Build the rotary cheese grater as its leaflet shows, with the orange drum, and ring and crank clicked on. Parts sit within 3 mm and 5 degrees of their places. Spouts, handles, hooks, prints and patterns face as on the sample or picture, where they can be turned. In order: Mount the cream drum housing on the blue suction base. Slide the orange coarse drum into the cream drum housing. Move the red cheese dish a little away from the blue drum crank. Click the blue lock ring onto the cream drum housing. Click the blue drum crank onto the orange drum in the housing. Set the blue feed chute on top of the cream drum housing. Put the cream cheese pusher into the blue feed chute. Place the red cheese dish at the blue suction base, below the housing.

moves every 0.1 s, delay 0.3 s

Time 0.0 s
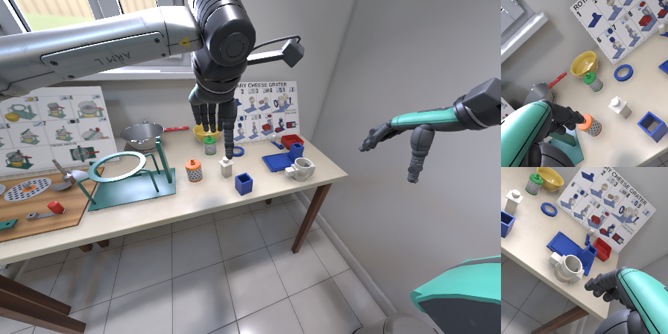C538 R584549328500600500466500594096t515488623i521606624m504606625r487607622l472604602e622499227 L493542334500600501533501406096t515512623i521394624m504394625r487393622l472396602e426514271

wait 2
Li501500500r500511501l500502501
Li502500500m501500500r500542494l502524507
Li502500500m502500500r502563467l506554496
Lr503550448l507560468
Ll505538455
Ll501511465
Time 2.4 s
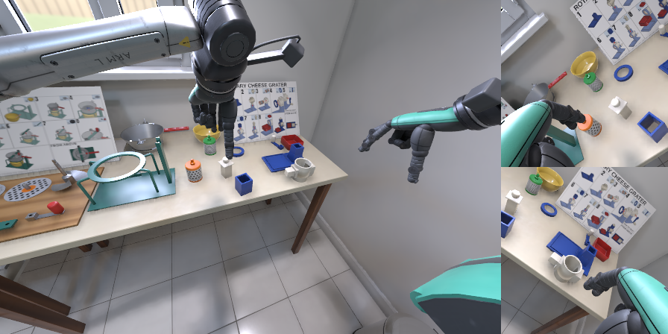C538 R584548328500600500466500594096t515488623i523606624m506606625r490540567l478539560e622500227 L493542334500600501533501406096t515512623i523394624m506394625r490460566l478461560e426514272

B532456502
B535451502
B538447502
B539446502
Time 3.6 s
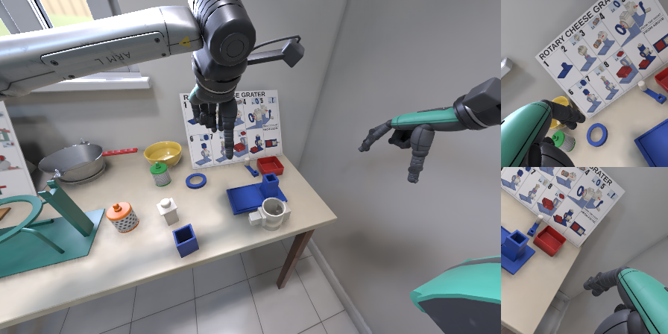C538 R584549328499600499466501594096t515488623i523606624m506606625r490540566l478539560e620499224 L492542334500600500533500406096t515512623i523394624m506394625r490460566l478461560e425514269

hold
hold
hold
hold
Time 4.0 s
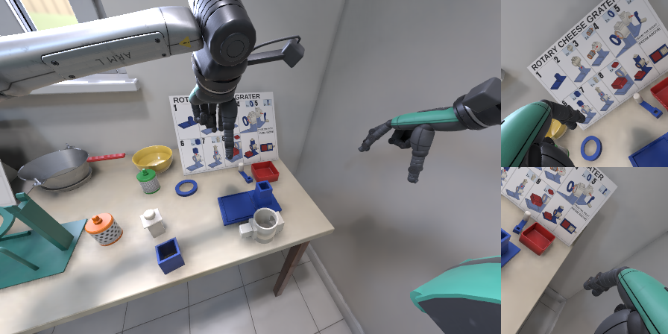C538 R584549328499600499466501594096t515488623i523606624m506606625r490540566l478539560e621499225 L492542334500600500533500406096t515512623i523394624m506394625r490460566l478461560e426514270

hold
hold
hold
hold
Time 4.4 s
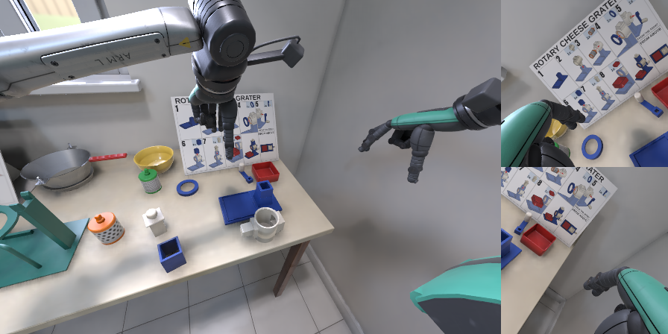C538 R584549328500600500466500594096t515488623i523606624m506606625r490540566l478539560e622499227 L493542334500600501533501406096t515512623i523394624m506394625r490460566l478461560e426514272

hold
hold
L501502499500500501500t500497501i500506501m500503500
L501505498t500495501i500507501m500505500e501494499
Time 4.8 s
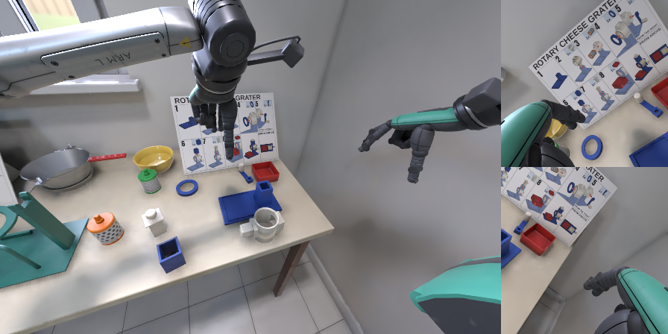C538 R584549328500600500466500594096t515488623i523606624m506606625r490540566l478539560e622499227 L493542334500600501533500406096t515512623i523394624m506394625r490460566l478461560e426514272

L503510496499501502500m500505500e502490498
L504517494499501503500t500495501m500505500
L508525491499501503500t500492502i500504501r500500499l500499499
L510534490499500503500t500498500i501500500r499500500
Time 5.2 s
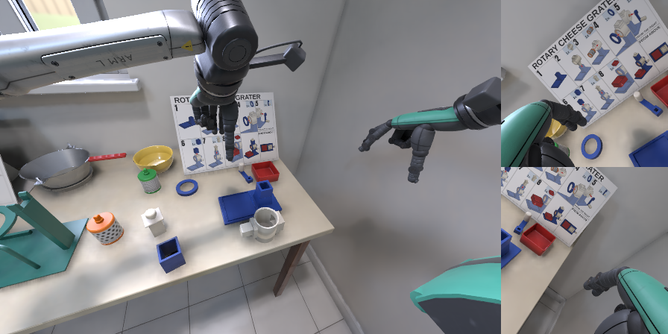C538 R584549328500600499466500594096t515488623i523606624m506606625r490540566l478539560e622499226 L493543333499600500533501406094t515508624i523401625m506398625r490460566l478461560e426513271

L514539489499500503500t500495500i500503500m500502500r500500499
L517543488t500490501i500505500m500506500r500500497l501500498
L521543487500501501500t500502500i500498500m501500500r500500501l501500501
L525541488t500506499r500500501
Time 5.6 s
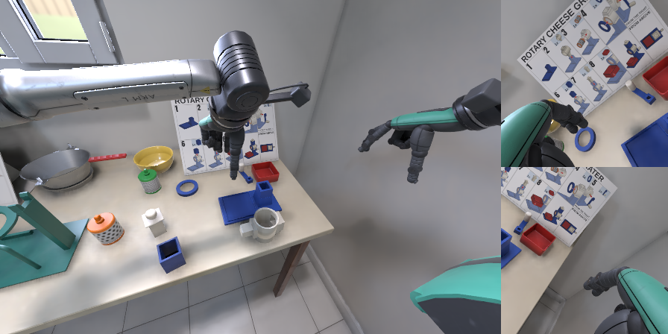C538 R584549328500600499466500594096t515488623i523606624m506606625r490540566l478539560e622499227 L496556330494600499532501405085t515503625i524403626m506401625r490460566l478461559e428514272

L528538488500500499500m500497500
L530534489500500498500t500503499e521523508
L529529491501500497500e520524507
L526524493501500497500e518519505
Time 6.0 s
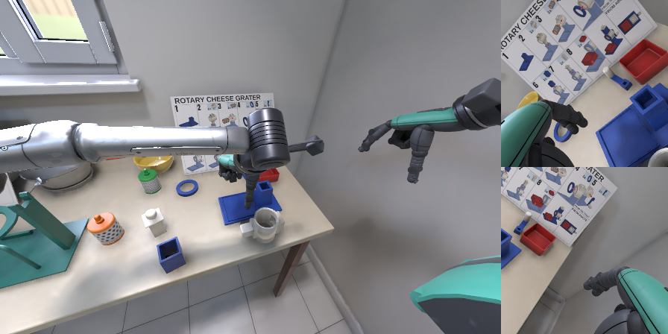C538 R584549328500600500466500594096t515488623i523606624m506606625r490540566l478539560e622499227 L506574325493600499532501405086t515503625i524402626m507402625r490460566l479461560e434521276

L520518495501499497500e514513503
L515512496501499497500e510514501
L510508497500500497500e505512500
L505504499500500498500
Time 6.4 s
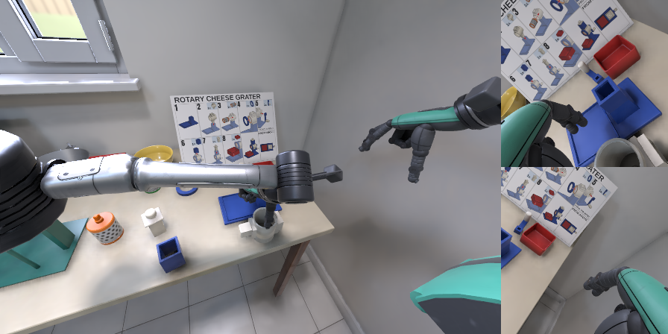C538 R584549328500600499466500594096t515488623i523606624m506606625r490540566l478539560e622499226 L517585321497600499532500405088t515505624i524401626m506402625r490460566l479461560e442529278

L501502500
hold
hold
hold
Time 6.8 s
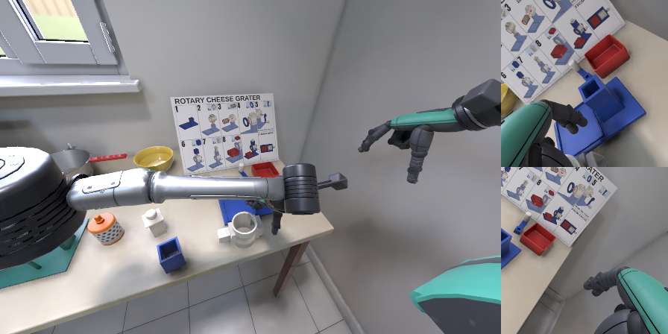C538 R584549328500600500466500594096t515488623i523606624m506606625r490540566l478539560e622500227 L521589321500600500533500405088t515505624i524401626m506402625r490460566l479461560e445534279

L498498500499499500500
L495496501498498501500
L489496502497497502500
L484496502496495504500
L478498500495492506500
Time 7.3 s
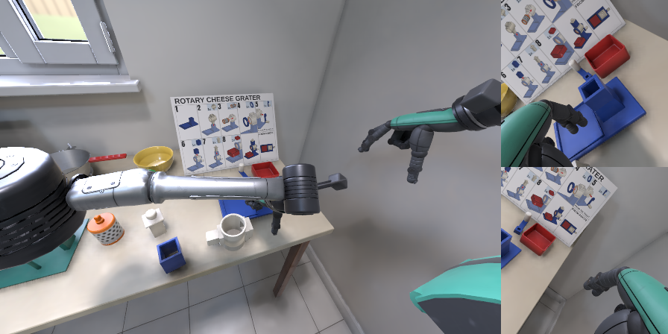C538 R584549328500600500466500594096t515488623i523606624m506606625r490540566l478539560e622500227 L521589321500600499533499406088t515505624i524401626m506402625r490460566l479461560e445534279

L475499497495491508500
L475501495496490509500
L478503494496490509500
L483504493497492509500
